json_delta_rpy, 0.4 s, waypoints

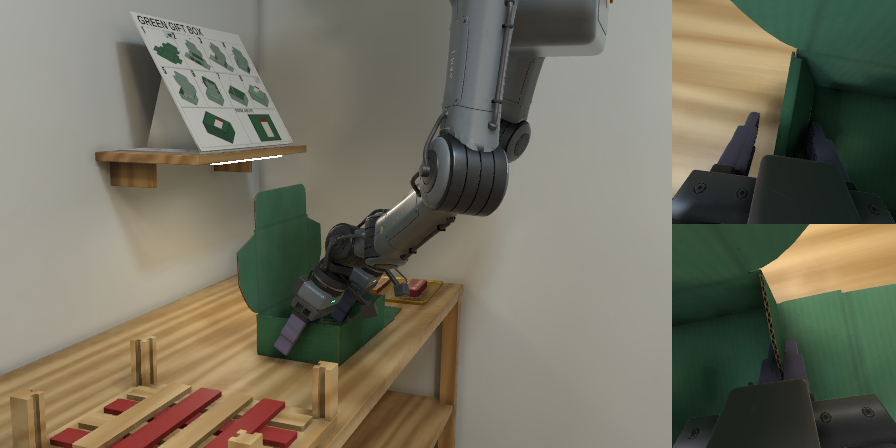R 399 -121 820, 50 1 -87, 1 -100 -1, 6. L 390 119 834, 49 11 -86, 3 -99 -11, 55. Base. Camera -161 1187 1241, 40 -90 -16, -92 -40 1

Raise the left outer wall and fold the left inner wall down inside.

{"right": {"position": {"x": -0.7, "y": 0.3, "z": -4.9}, "rotation": {"roll": -0.1, "pitch": 0.0, "yaw": 0.0}, "grip": 0.00}, "left": {"position": {"x": 0.7, "y": 2.2, "z": 1.0}, "rotation": {"roll": -0.1, "pitch": 0.0, "yaw": 0.4}, "grip": 0.16}, "base": {"forward": 0.1, "left": 0.0, "turn_left": 0.0}}
